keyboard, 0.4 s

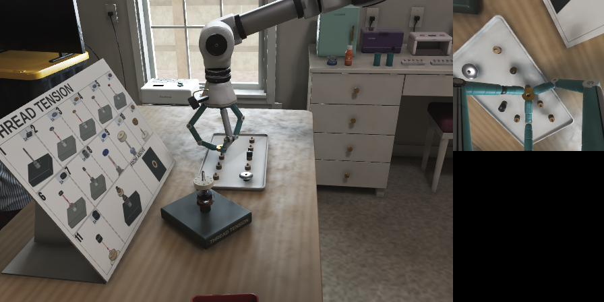R -29 487 935, 0 100 0, -29 0 96, 19, tips 0 -16 167, 14 8 167, -14 8 167. Base. Camera 494, -1 45 89, 100 3 0

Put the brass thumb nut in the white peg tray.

> f9 s1 x15
